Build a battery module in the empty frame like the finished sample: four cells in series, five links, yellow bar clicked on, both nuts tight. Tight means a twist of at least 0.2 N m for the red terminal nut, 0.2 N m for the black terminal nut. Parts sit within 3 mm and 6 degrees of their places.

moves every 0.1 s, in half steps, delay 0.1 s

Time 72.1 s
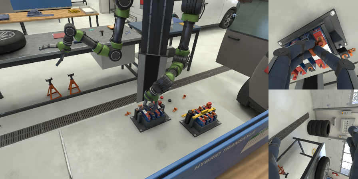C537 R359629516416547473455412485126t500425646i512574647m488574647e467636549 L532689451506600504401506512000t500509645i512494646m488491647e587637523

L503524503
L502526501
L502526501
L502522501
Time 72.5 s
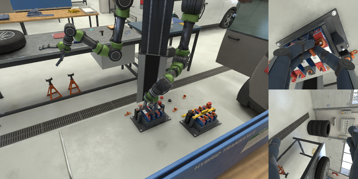C537 R359629516416547473455412485126t500425646i512574647m488574647e467636549 L532693451506600503401506511000t500509645i512494646m488491647e587637524

hold
Lt500497499i500502499m500506498
hold
hold
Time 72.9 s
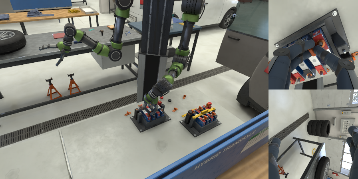C537 R359629516416547473455412485126t500425646i512574647m488574647e467636549 L532695451506600503401506511000t500509645i512495645m488491647e587637524

hold
hold
L504500502
hold
hold
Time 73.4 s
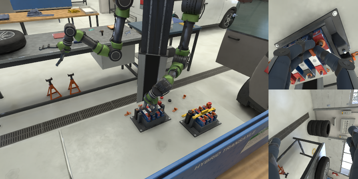C537 R359629516416547473455412485126t500425646i512574647m488574647e467636549 L532695451506600503401506511000t500509645i512495645m488491647e587637524

Lt500498500i500501500m500503499
L504498502t500499500i500499500m500499500
Lt500502500i500498500m500498500
L502496501t500503500i500497500m500497500
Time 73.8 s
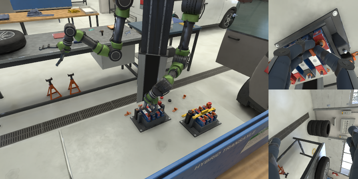C537 R359629516416547473455412485126t500425646i512574647m488574647e467636549 L532695451506600503401506511000t500509646i512494645m488490647e587637524

L502486501t500504500i500496500m500496500
L501476503t500509500i500491501m500493500
L489468511t500509500
L472464521500498500500t500505500i500493501m500496499
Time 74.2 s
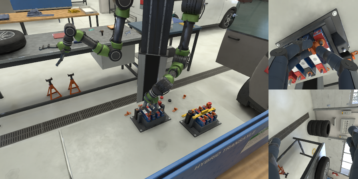C537 R359629516416547473455412485126t500425646i512574647m488574647e467636549 L532692452506600503401506511015t500517646i512487646m488484647e587637524

L438462544500496500500
L407464563502494501500
L382478581502492501500i500499500
L371498587501492503500i500499500
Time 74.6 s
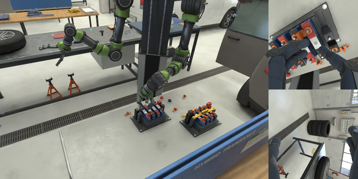C537 R359629516416547473455412485126t500425646i512574647m488574647e467636549 L519687459507600504401506509019t500519646i512483646m488482646e586637524

L373534586499492502500
L385568578499494502500
L408604564499494502500
L434624548
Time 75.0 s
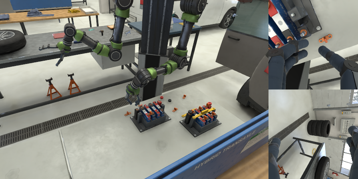C537 R359629516416547473455412485126t500425646i512574647m488574647e467636549 L500695472506600504400506505019t500519646i512483646m488482646e581636523

L461618531
L479594519501498503500
L492558510
hold
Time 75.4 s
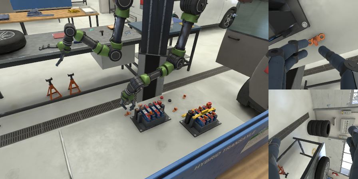C537 R359629516416547473455412485126t500425646i512574647m488574647e467636549 L494711476506600504400506504019t500519646i512483646m488482646e578636521

hold
hold
hold
L502514501498500499500
L501530498498498499500
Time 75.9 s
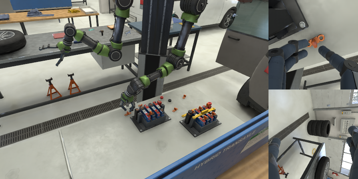C537 R359629516416547473455412485126t500425646i512574647m488574647e467636549 L494712476505600504400505503019t500519646i512483646m488482646e577636521

L498542499
L500542500
L502532501
hold
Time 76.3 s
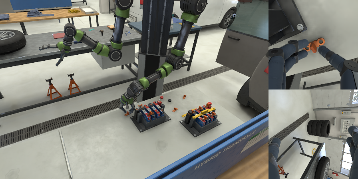C537 R359629516416547473455412485126t500425646i512574647m488574647e467636549 L494718475506600504400506503019t500519646i512483646m488482646e575635520

L502506501
Lt500496500i500504500m500504500
Lt500495500
Lt500495500i500505500m500504500
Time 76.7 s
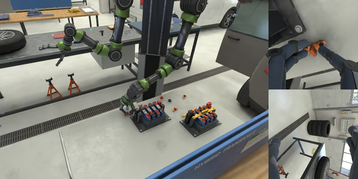C537 R359629516416547473455412485126t500425646i512574647m488574647e467636549 L494720475506600504400506503016t500517646i512484646m488484646e575635520

Lt500495500i500505500m500505500
Lt500495500i500505500
Lt500495500i500505500m500505500
Lt500495500i500505500m500505500
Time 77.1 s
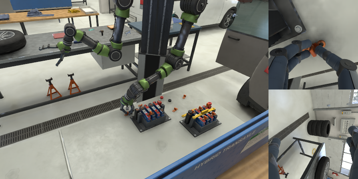C537 R359629516416547473455412485126t500425646i512574647m488574647e467636549 L494720475506600504400506503005t500511646i512490647m488489646e575635520

Lt500497500i500505500m500505500
Lt500498499i500501499m500501499
Lt500495498i500501499m500504498
hold
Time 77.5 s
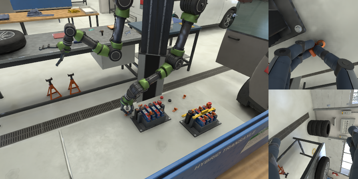C537 R359629516416547473455412485126t500425646i512574647m488574647e467636549 L494720475506600504400506502000t500509646i512494646m488490647e575635520

Lt500495498i500502499m500505498
hold
Lm500506498
hold
